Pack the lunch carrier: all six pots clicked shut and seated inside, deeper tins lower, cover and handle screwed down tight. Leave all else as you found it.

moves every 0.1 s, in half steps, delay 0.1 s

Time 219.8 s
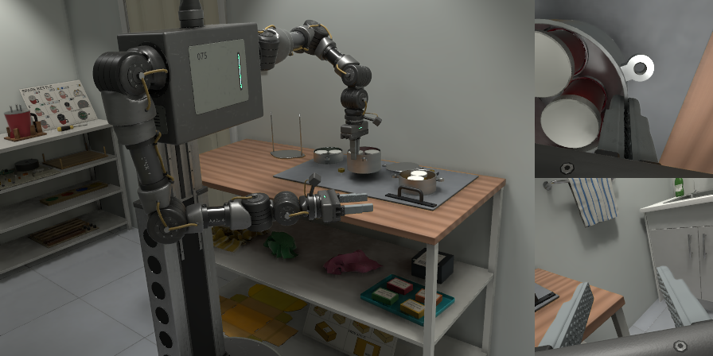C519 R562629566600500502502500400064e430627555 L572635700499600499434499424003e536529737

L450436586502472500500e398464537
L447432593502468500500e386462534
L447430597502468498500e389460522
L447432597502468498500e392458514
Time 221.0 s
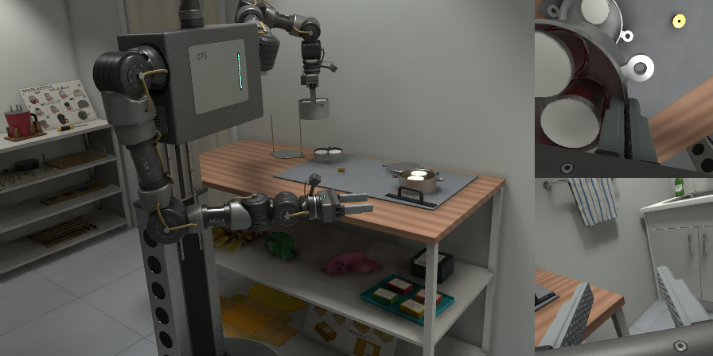C519 R562629566600500502502500400064e430627555 L540596759500600498497498400003e485504741

L439486613504464500500e499484494
L439492611504464500500
L442496605504466500500
L452506586504472500500
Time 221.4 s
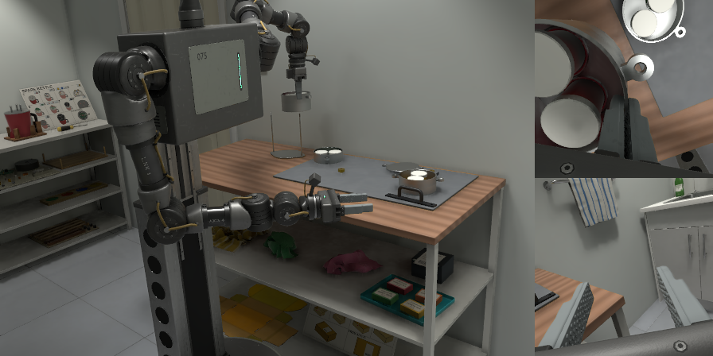C519 R562629566600500502502500400064e430627555 L527594782500600498523498403003e486504741

L466520561504480500500
L483538531502488502500
L495552510502496502500
L502558498
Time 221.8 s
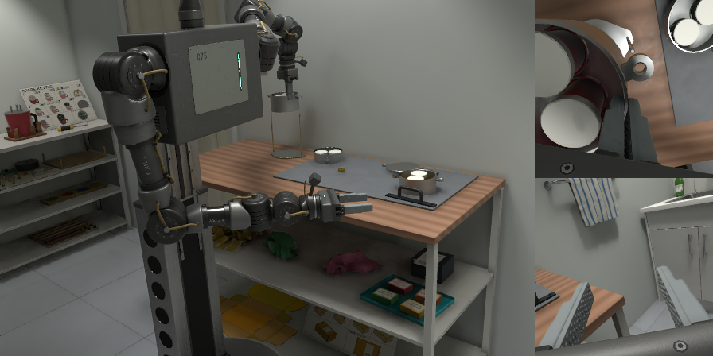C519 R562629567600500502502500400064e430627555 L521600793500600499536499407003e489510743

L502556496
L500544498
L500530500
L498514498
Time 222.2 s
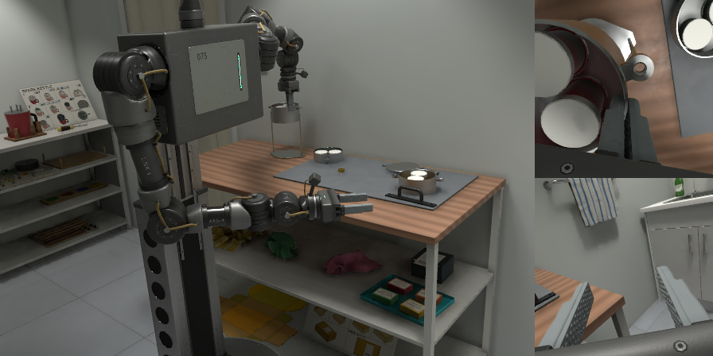C519 R562629567600500502502500400064e430627555 L521611793500600499535499406003e490517744

L500504498
hold
hold
hold
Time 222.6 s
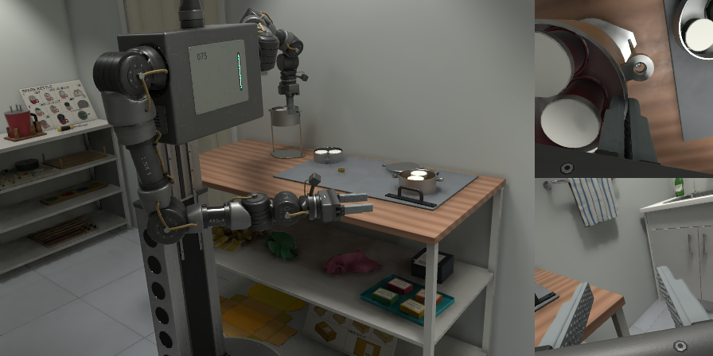C519 R562629566600500502502500400064e430627555 L521612793500600499535499406003e490517745

hold
L498500500504498500500
L498502500
L498506500
L500508500
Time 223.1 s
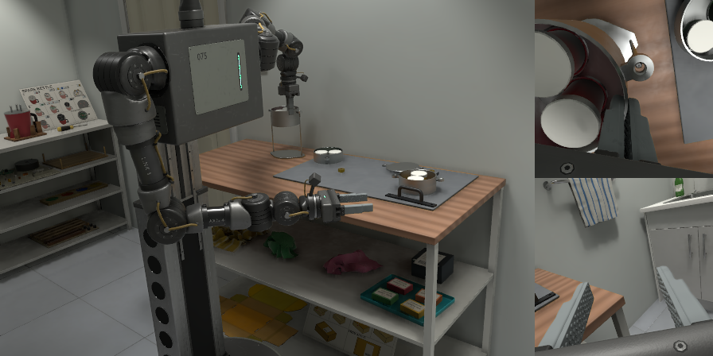C519 R562629566600500502502500400064e430627555 L521613793500600500536500407003e489518745

L500508500
L500508500
L498506500
L498504498
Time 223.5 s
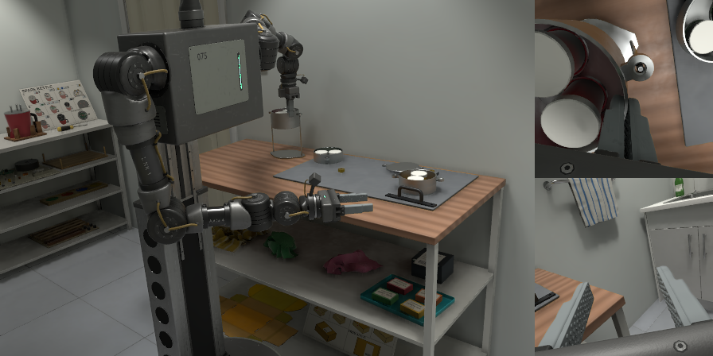C519 R562629567600500502502500400064e430627555 L521616793500600500536500407003e489520745

hold
L500498500
hold
hold
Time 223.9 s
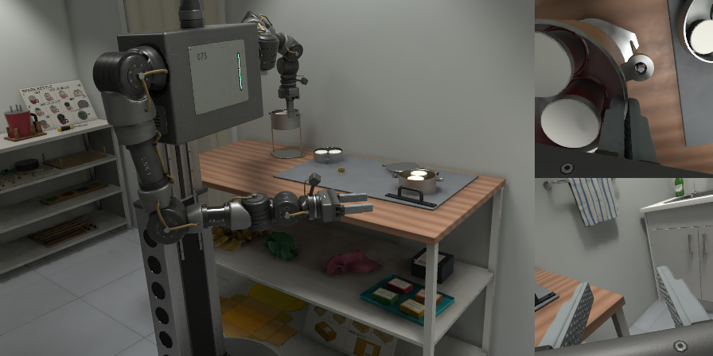C519 R562629566600500502502500400064e430627555 L521616793500600500536500407003e489520745

L500514500
L498532498502500502500
L500548498
L500556500
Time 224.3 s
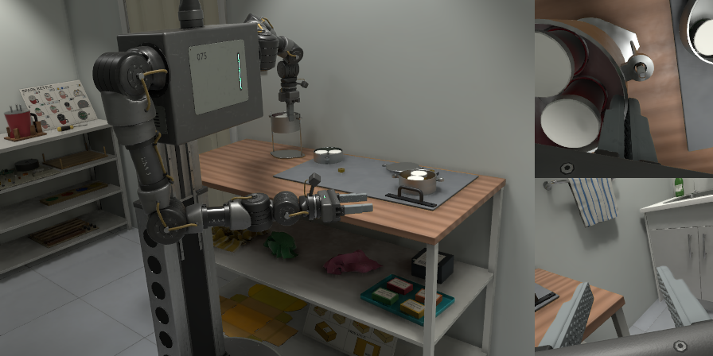C519 R562629566600500502502500400064e430627555 L521622793499600500536501407003e491524745

L500560500e506550505
L500560500
L500560500
L498558500
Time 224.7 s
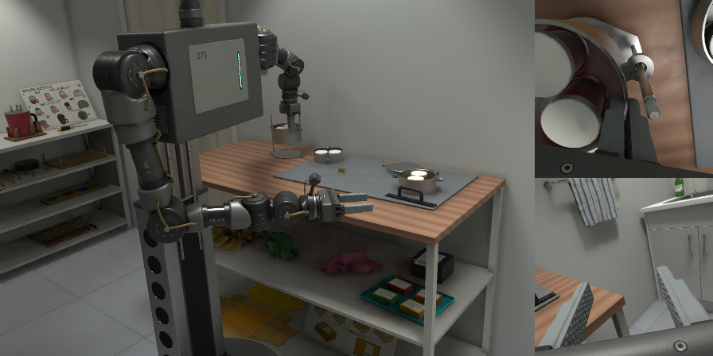C519 R562629567600500502502500400064e430627555 L521636793499600500536500407003e493535746

L500550500
L500540500
L500526500
L498514500
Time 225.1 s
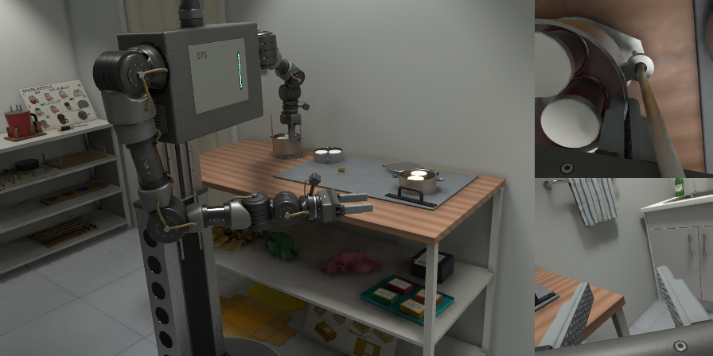C519 R562629567600500502502500400064e430627555 L521645793499600500536501407003e496542746

L500508498
L498506500
L500504500
hold
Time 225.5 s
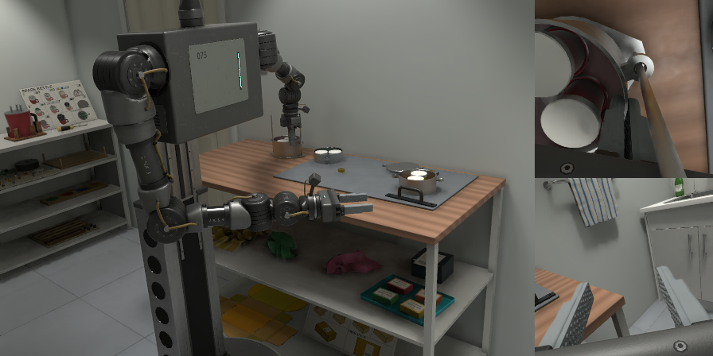C519 R562629566600500502502500400064e430627555 L521647793499600501536501407003e496544745

L500500500
hold
hold
L500498500
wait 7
L500498500500500500511
hold
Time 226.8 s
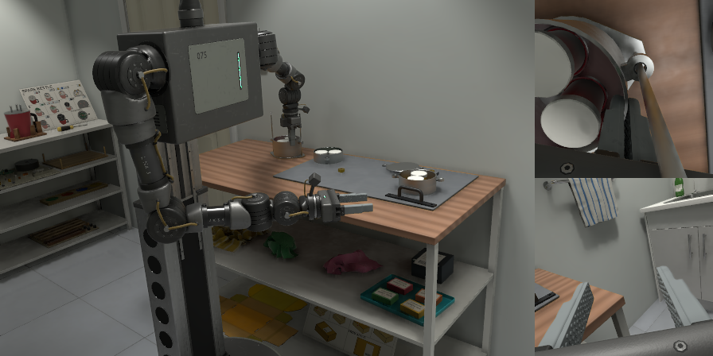C519 R562629566600500502502500400064e430627555 L521647793499600500536501407007e496543745

hold
hold
L498498500
L498486500
L500468500
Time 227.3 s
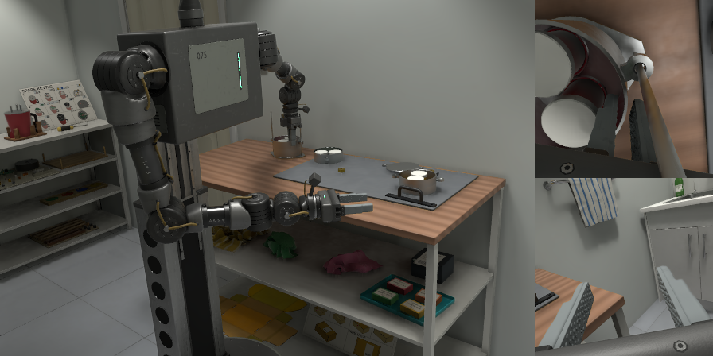C519 R562629566600500502502500400064e430627555 L521646793499600501536501407014e496543746

L500444500
L503424494
L510410483
L525414464
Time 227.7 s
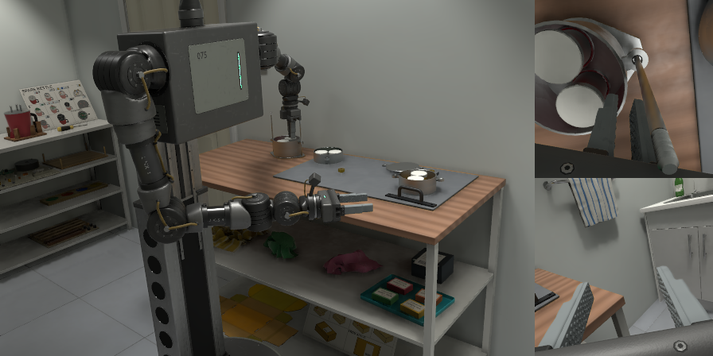C519 R562629566600500502502500400064e430627555 L521634792499600501536501407014e492530746

L548452434500498500500
L571490410500496500500e492494499
L580510399498496500500
L584514395498496500500
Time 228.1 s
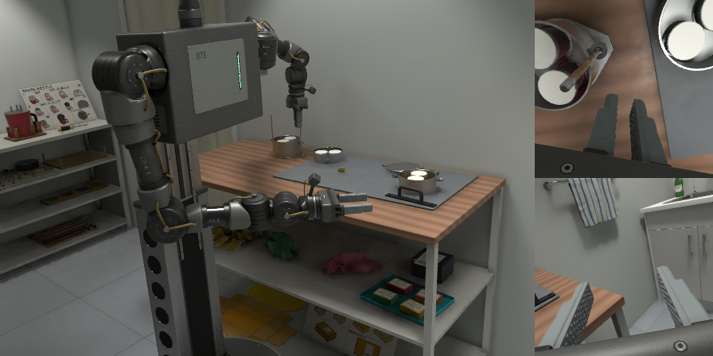C519 R561629566600500502502500400064e430626555 L532625778499600501538502407014e490526746

L580514395
L580512393500496500500e544520502
L578512395e552526501
L580512393498496498500e561528496
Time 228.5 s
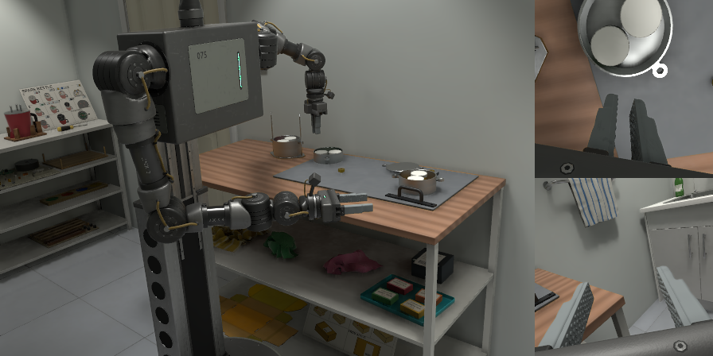C519 R562629566600500502502500400064e430626555 L549628756499600501540502408014e499530746

Re500500500 L580514397498496500500e573524495
L580514397498496500500e583522490
L580512395500496500500e594522485
L580510395500496500500e597518477
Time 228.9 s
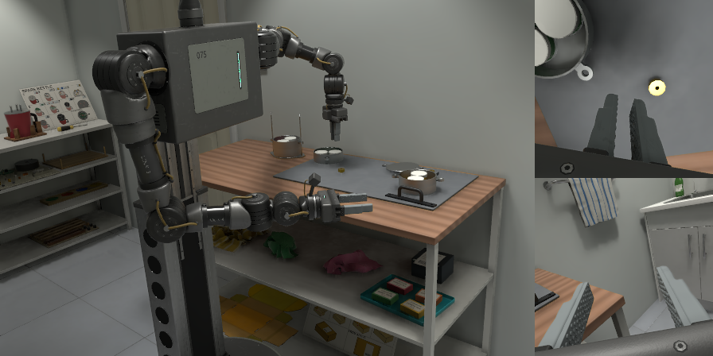C519 R562629566600500502502500400064e430627555 L566631735500600501543501410014e516534744

L580512395
L580512397500496500500
L580512395500496500500
L578512397498496500500
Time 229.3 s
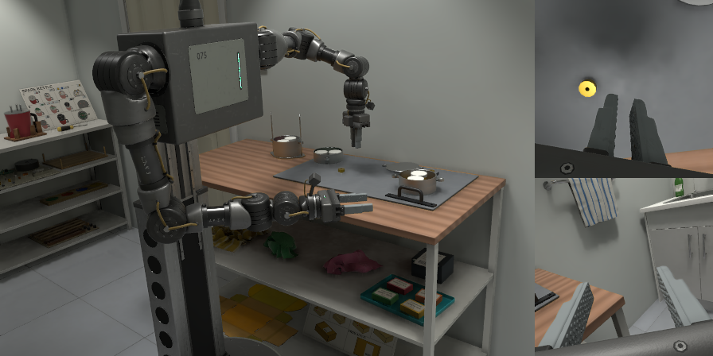C519 R562629566600500502502500400064e430627555 L583634713500600501545501411014e539536736

L578512397498496500500
L580510395
L580510395500496500500
L580512395e595500410
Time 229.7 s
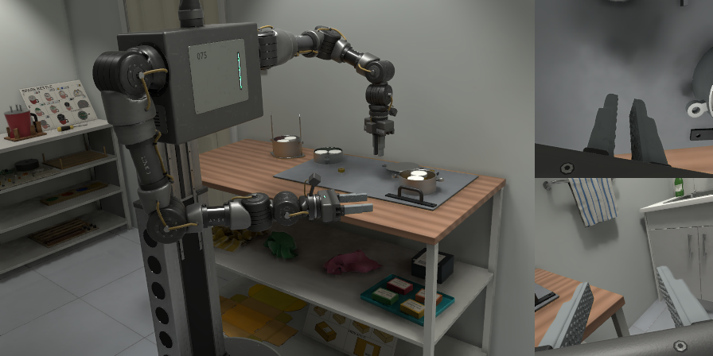C519 R562629566600500502502500400064e430627555 L599636692499600500547500412014e560536721

L580512395500496498500e589500402
L580510397500496498500e580500397
L574510400
L569510408500496500500
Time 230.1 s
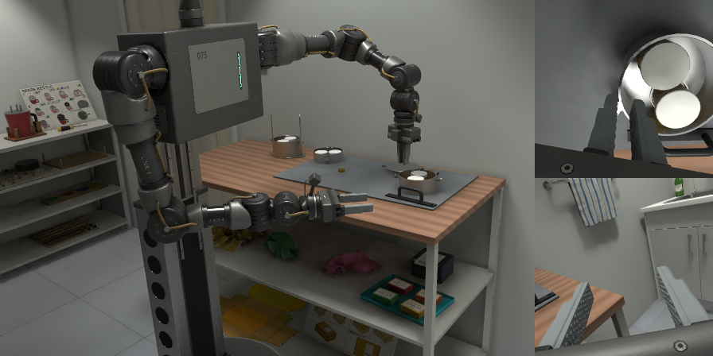C519 R562629566600500502502500400064e430626555 L616639670499600500550501413014e577537699

L557508425
L546506440500498498500
L532504459
L523504470
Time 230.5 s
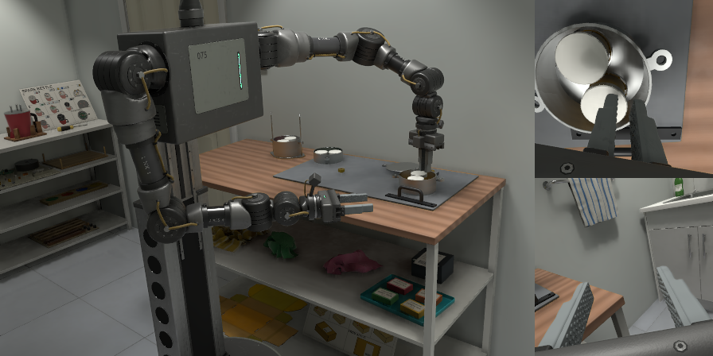C519 R562629566600500502502500400064e430626555 L627641655500600500551501414014e585539684

L511502485
hold
L500498500
hold
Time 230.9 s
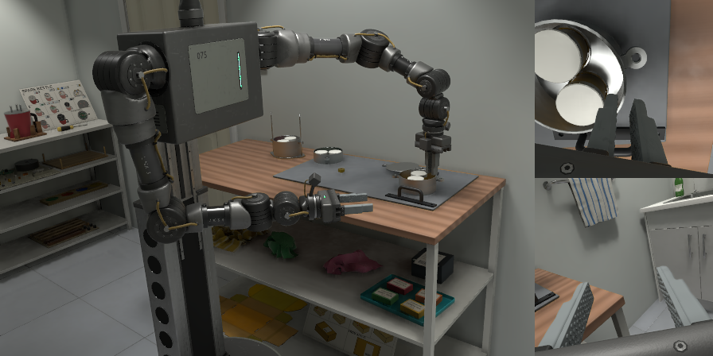C519 R562629566600500502502500400064e430626555 L629641652500600500551500414014e585540681

hold
L500508500
L500522500
L500532500
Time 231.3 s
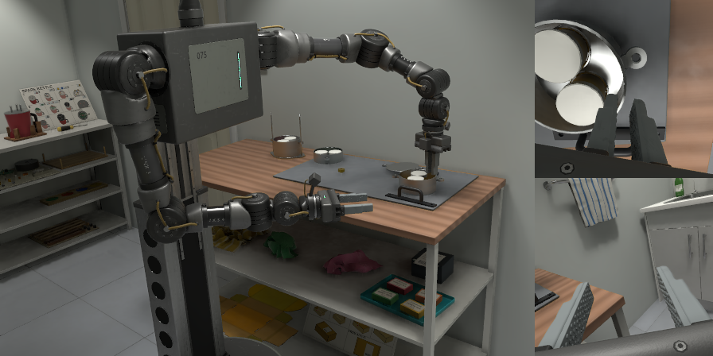C519 R562629566600500502502500400064e430626555 L629642652500600500551500414014e585541681

L500534500
L500528500
L498524500
L498514500
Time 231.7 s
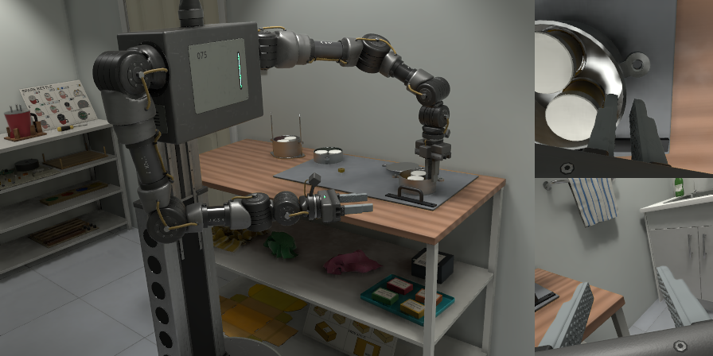C519 R562629566600500502502500400064e430626555 L629649652500600500552500414014e586545679

L500506500500500500486
hold
hold
hold
